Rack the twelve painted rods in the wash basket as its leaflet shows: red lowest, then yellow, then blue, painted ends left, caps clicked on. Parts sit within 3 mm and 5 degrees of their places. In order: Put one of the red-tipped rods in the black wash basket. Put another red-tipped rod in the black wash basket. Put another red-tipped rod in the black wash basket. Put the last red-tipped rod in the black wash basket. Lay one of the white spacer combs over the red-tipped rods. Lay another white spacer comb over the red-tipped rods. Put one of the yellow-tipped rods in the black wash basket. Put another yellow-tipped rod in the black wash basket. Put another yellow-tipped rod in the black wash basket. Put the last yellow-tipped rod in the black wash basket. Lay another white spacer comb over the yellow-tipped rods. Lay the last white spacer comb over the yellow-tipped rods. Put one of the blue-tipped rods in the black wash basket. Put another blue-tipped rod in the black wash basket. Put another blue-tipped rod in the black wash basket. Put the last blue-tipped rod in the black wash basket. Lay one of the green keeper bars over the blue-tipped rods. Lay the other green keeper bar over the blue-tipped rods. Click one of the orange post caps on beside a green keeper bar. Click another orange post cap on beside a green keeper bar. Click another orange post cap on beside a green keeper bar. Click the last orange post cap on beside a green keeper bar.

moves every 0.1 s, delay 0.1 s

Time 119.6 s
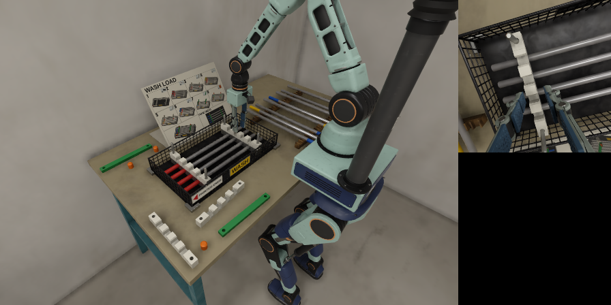C541 R512662482500600499430500429038e558523454

R523488518
R534489527
R540492532
R541494533
R542496533
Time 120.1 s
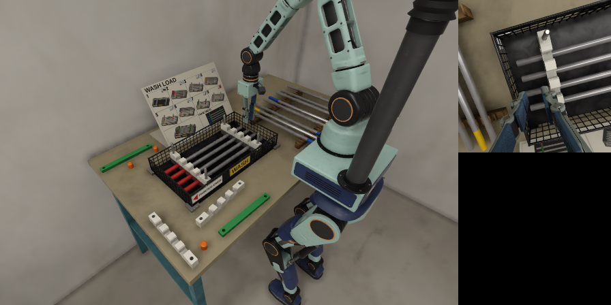C541 R525656493500600499430500429027e567519455

R541496533
R542497534
R542498534
R542499533
R543499534
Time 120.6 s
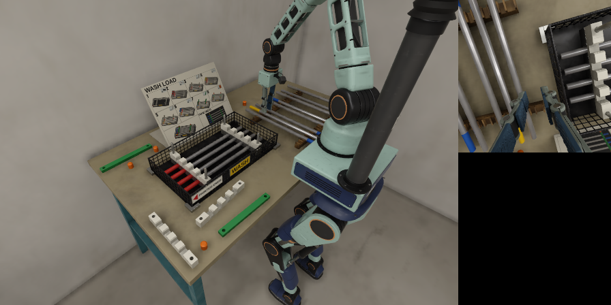C541 R547654511500600499430499429027e579520461

R543499534
R541500533
R541500534
R542500534
R541500533
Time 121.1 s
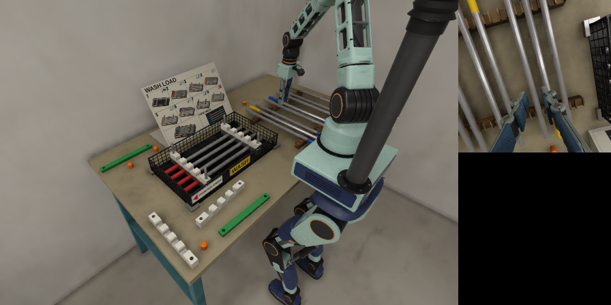C541 R570654530500600499430499429027e589524469

R541501533
R542501533
R542501533
R541501533e522520516
R541502533
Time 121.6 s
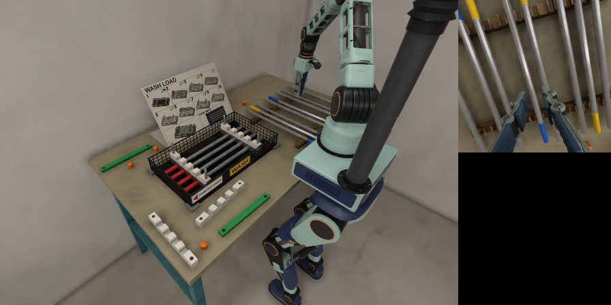C541 R592654548499600498430499429027e599533478

R542503533
R542504534
R542505533
R540506532
R539508532
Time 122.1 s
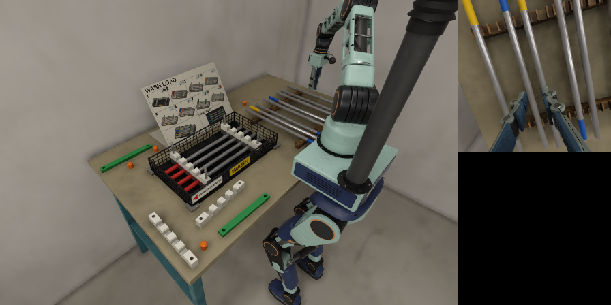C541 R615656567499600498430498429027e610548489

R536511529
R526513521501499499500
R514512512
R506506506
R502502502
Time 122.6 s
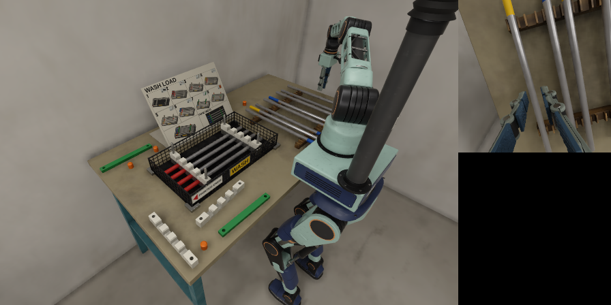C541 R630662579499600498430498428027e616569497

hold
hold
R501508501
R502517501
R503525501
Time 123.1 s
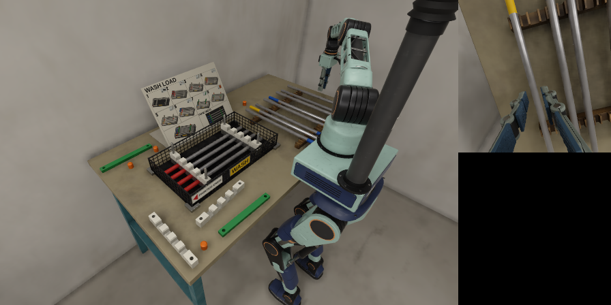C541 R631663580500600499430499428027e616570497

R503527501500501500500
R502524501
R500520501
R500514500
R500509500501500500500
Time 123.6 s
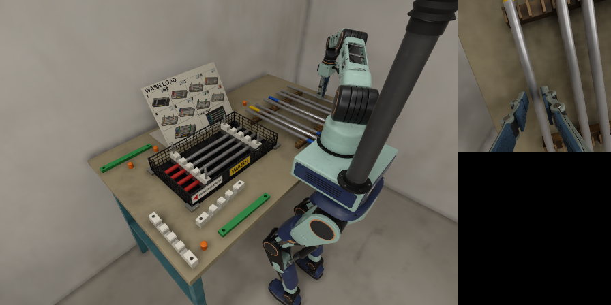C541 R632676580500600499430499429027e617579499

R500504500
hold
hold
R500500500500500500473
hold
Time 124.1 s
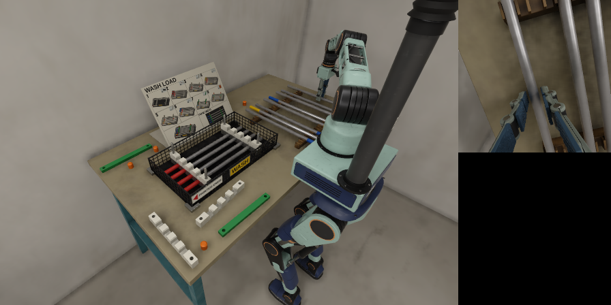C541 R632678580500600500430500429027e617580499

hold
hold
hold
hold
hold
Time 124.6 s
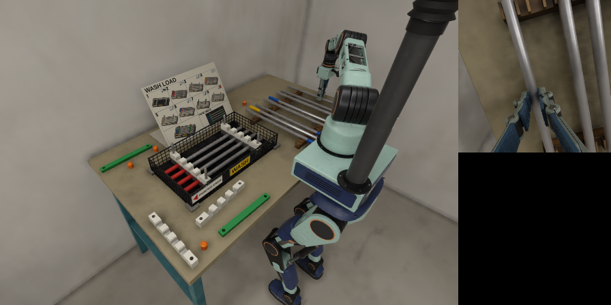C541 R632678580500600500430499429016e617580499

hold
R500492500500502500500
R498481499500505500500
R494463496500509500500
R487450491500513500500
R478447485501514500500
R470455479500515500500
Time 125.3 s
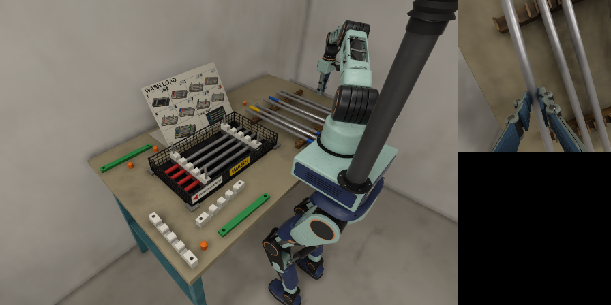C541 R629666578500600500421499439016e615568497

R462466474499514500500
R458476471499512500500
R456484470499511500500
R456488469499510500500
R454493468499510500500
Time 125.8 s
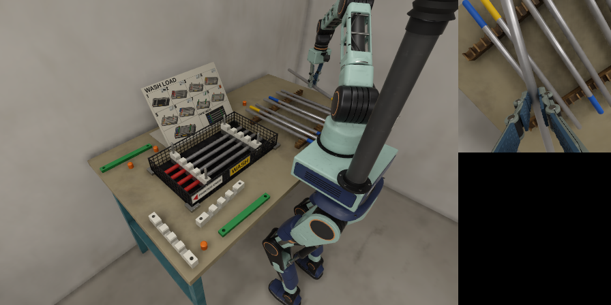C541 R610651564500600500408500462016e604542485

R453495468499510500500
R453496468499510500500
R454497468499510501500
R453498467499510501500e481484483
R454497467499510500500e481486484
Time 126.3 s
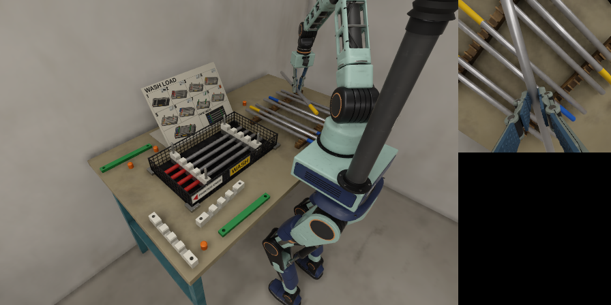C541 R585650547500600500402500482016e591529475

R454497468499510500500
R454497468499509501500
R453497468500510501500
R455497468499510500500
R454497467499510500500
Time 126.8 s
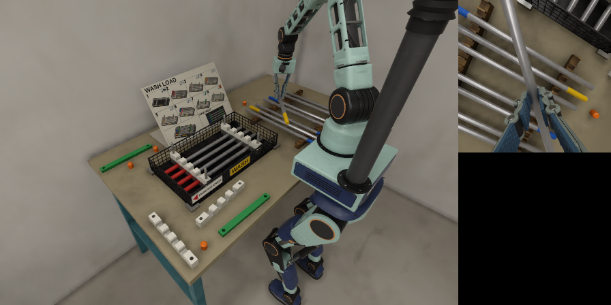C541 R560650530500600501400500502016e579522465

R454497468499510500500
R454497468500510501500
R455497468500510501500
R454497467499510501500
R455498468499509500500
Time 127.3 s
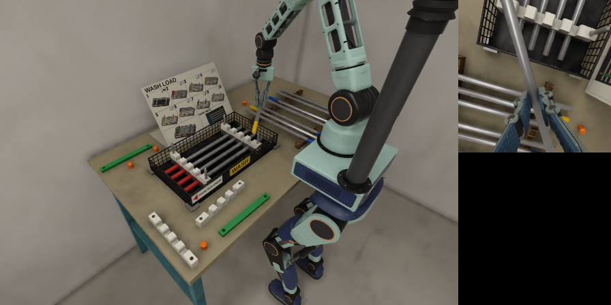C541 R535650512500600501403500523016e567520456

R453498468499510500500
R455497468500510500500
R455497467500509501500
R455497468500508501500
R454498468499508501500
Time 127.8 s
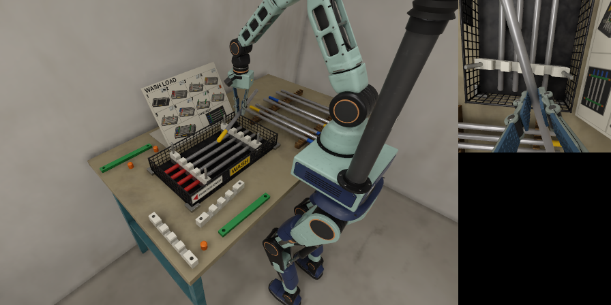C541 R511650494501600501409501542016e556520447

R454499467499508501500
R454501467499508501500
R455502469500509501500
R458507471500511501500
R464511475500512501500
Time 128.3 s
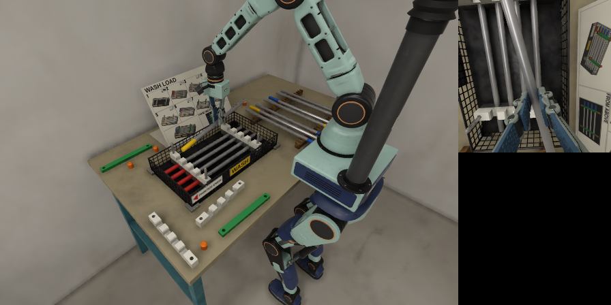C541 R486651477501600500418501557016e542525440

R477511483499511501500
R490508493500508501500
R499503499
hold
hold
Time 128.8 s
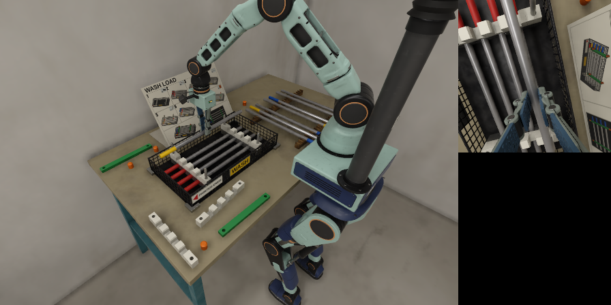C541 R475657469501600500429500570016e534531437

hold
hold
hold
R501505500e498504506
R501515500
R501523501
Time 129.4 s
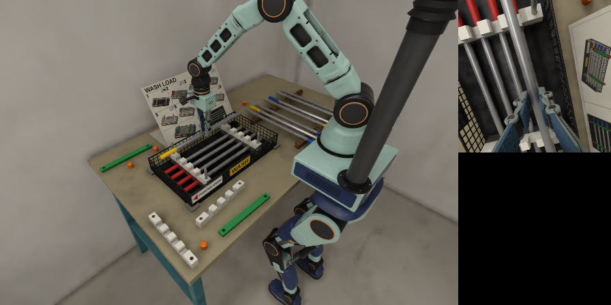C541 R476660469501600500429501570016e534531437

R501524500
R501521500
R501517500
R500511500
R500506500500500500500
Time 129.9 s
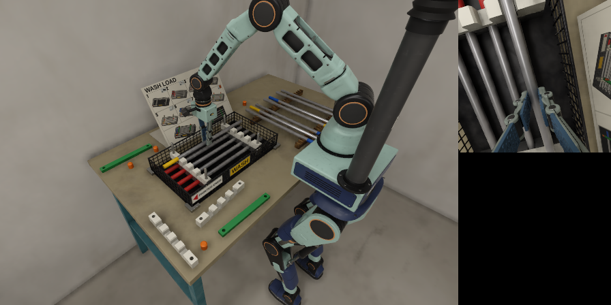C541 R476672469501600500429501570016e529538440

R500501500
hold
hold
R500497500
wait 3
R500500500500500500515
R500500500500500500511
hold
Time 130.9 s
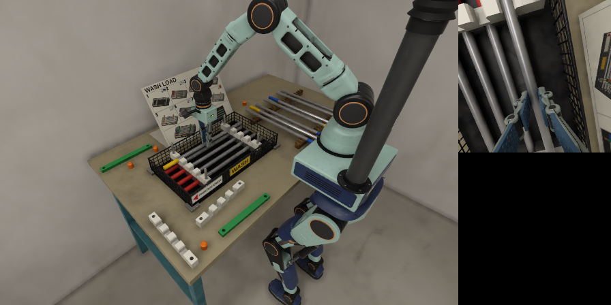C541 R476673469501600500429501570017e528539441

hold
R501498499500499500500
R502490500500497500500
R506480503500493500500
R515470509500488500500
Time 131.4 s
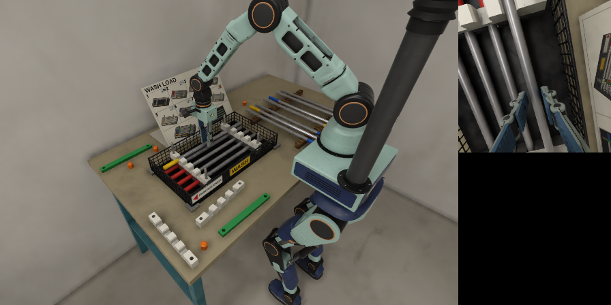C541 R476672469501600500427501569027e529538441

R526467517500484500500
R536476523500484500500
R543487528500485499500
R545495530499486499500
R545499530499486499500
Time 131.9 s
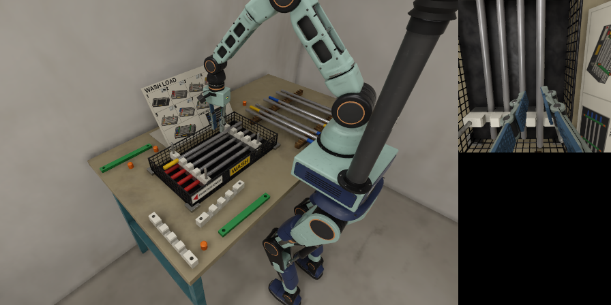C541 R491659479500600500412500547027e543527445

R547500531500486499500
R547500531500486500500
R546500529500487500500
R547500530500487499500
R546500530501486499500
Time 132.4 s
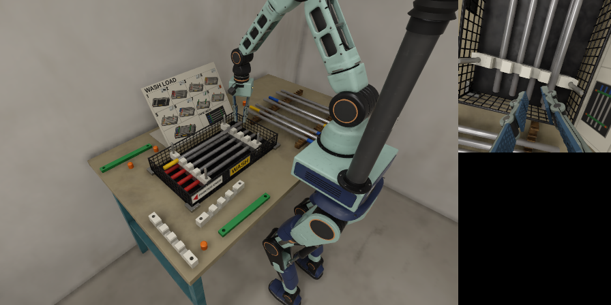C541 R516658496500600499403500523027e557523454

R547500531500486499500
R546500530500487500500
R547500531500486500500e529501517
R547500530500486499500e529503516
R547500530501486499500e527504515
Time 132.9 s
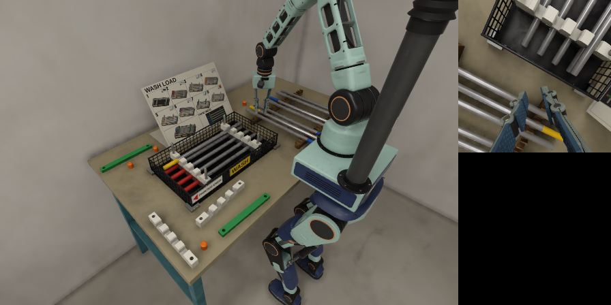C541 R541658512500600499400500497027e571523463

R547500530501486500500e526505514
R546500530500487500500
R546500529500487499500
R546500530500487499500
R547500530500486500500
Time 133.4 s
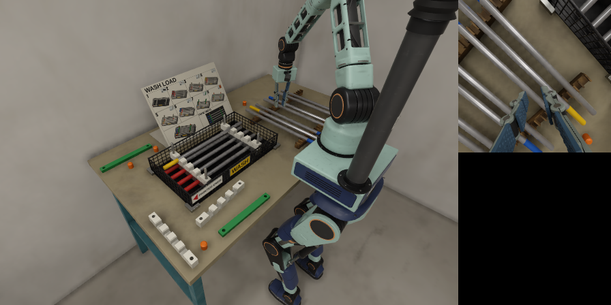C541 R566658529500600499404500471027e586526471

R546500530501486500500
R547500531501486500500
R546500530500487499500
R547501530500488499500
R547502530501489500500
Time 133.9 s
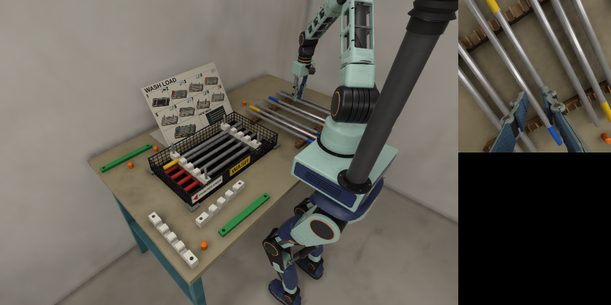C541 R591658545500600499415499448027e600533478

R544505528501488500500
R535508523501488499500
R521509514501490499500
R508507505500493500500
R502503501
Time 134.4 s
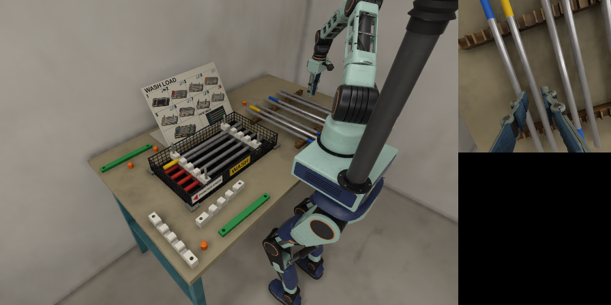C541 R611661559500600499428499431027e611544485

hold
hold
hold
R500508500
R500516500
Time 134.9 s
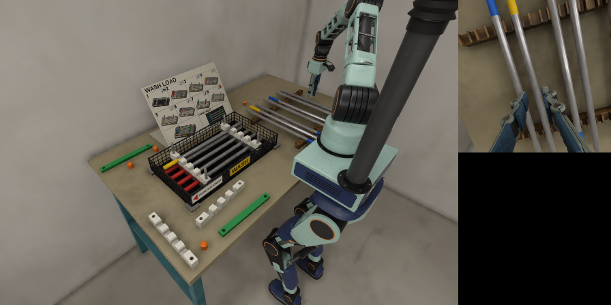C541 R611662559500600499430499429027e612544486

R499524499
R499527500501500500500
R500526500
R500521500
R500514500
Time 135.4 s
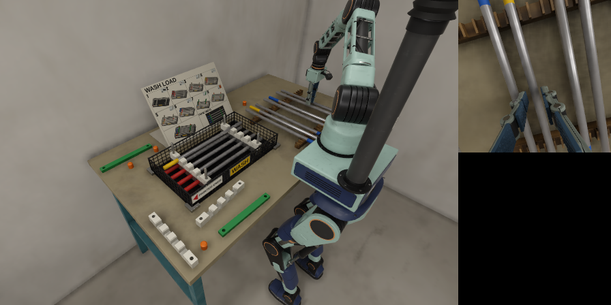C541 R611674559500600499430499429027e612550489

R500509500
R500504500e503503501
Re503501500
hold
R500500500500500500472
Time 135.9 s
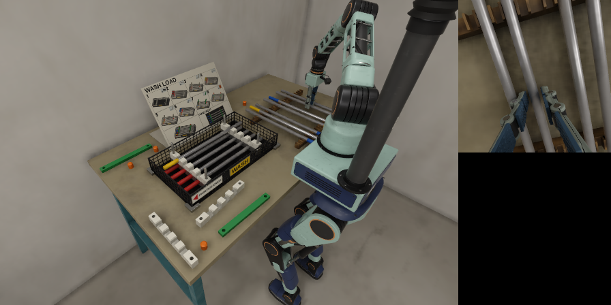C541 R611678559500600500430499429027e613553491

hold
hold
hold
hold
hold
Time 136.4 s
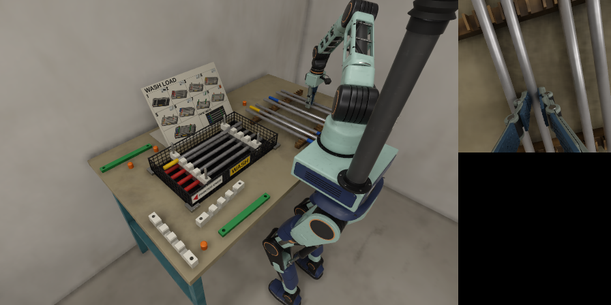C541 R611678559500600500430499429016e613553491

hold
hold
R500492500500502500500
R498482499500505500500
R494464496500510500500
R488453491500515500500
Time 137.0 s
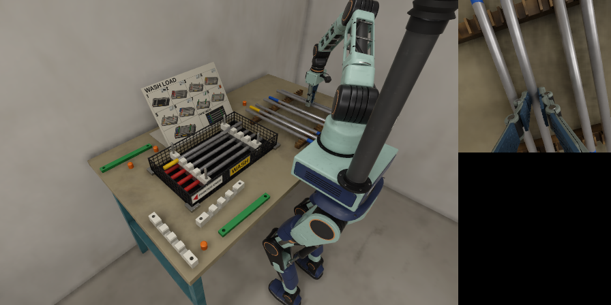C541 R611674558500600499426499433016e613551490

R479449486501516500500
R472456479500516500500
R465464474500516500500
R461475471499515500500
R457483469499513500500
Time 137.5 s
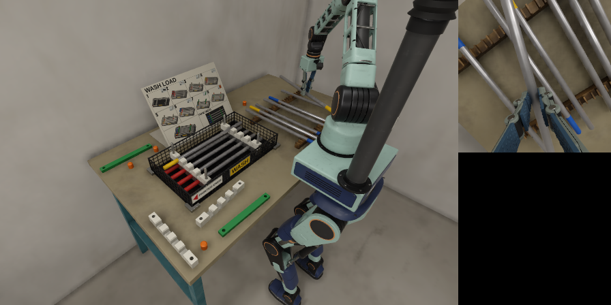C541 R597653548500600501409500459016e603533478

R457489469499511500500
R456493467499511500500
R457495468499511500500
R457497467499511500500
R457497468500511500500
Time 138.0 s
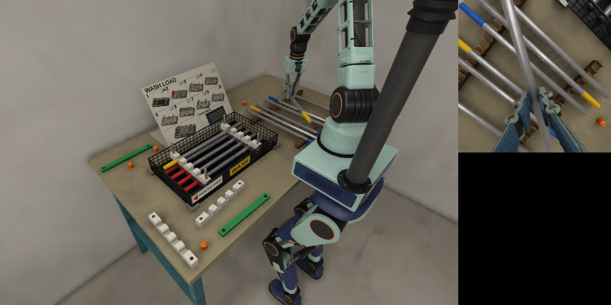C541 R574650530501600500402501482016e590522467

R456497467500511501500e483492485
R456497468499511501500e484494486
R457498467499512501500e482495487
R456497468500512500500e481495486
R456497467499511500500e481497486
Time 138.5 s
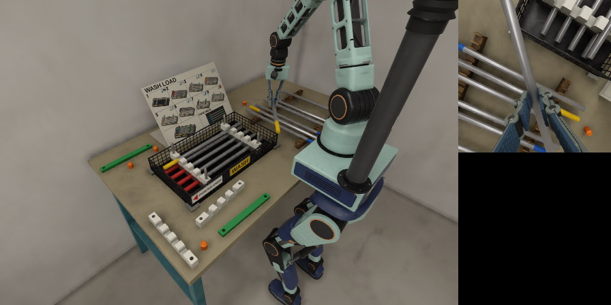C541 R550650513501600501400501506016e579518458

R456497467499511501500
R456497467499512501500
R457497467500511500500
R457498467500511500500
R457498467500511501500
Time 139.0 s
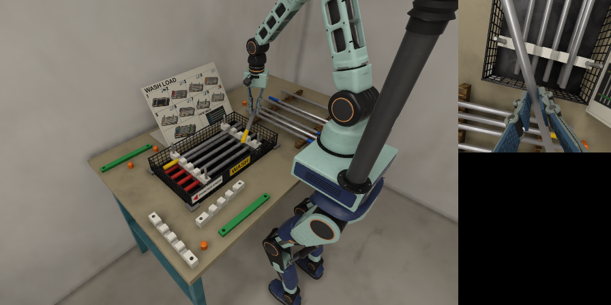C541 R527650495502600501404501529016e568516450

R458497468499510501500
R456497467499509501500
R456499468499508501500
R456500467500508501500
R457501467500510501500
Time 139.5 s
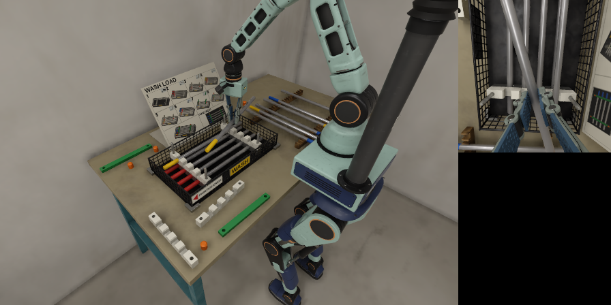C541 R503650477501600500412501547016e557518443

R458503467500511501500
R463508471499513501500
R469512477499514501500
R482510487500511501500
R493506495500507501500
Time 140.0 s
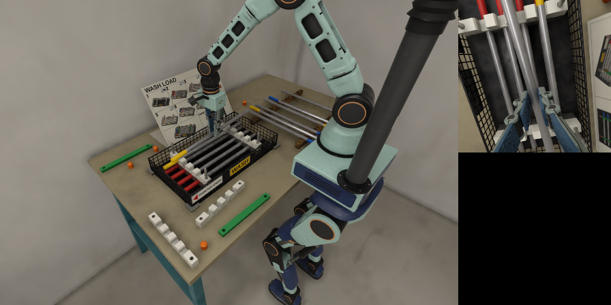C541 R484656462502600500426501567016e543524437

R500501500500503500500
hold
R500497500500500500500
hold
hold
hold
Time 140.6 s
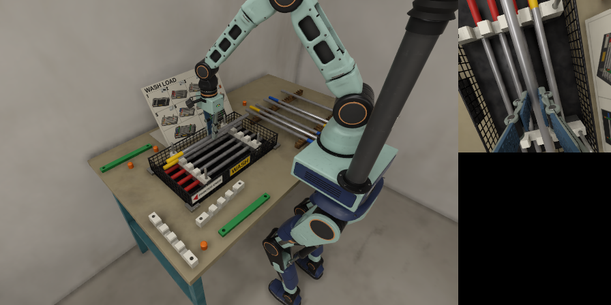C541 R483657462501600500429501570016e540526436

hold
R501497500
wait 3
R501505499
R501515499
R501523500e489512509
R500524500
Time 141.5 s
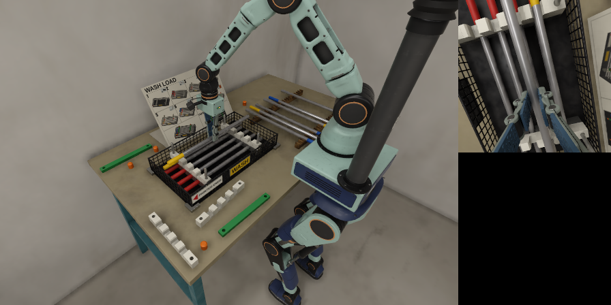C541 R484661461501600500429501570016e538527437

R500522500500500501500
R500517499
R501510500
R501506500
hold
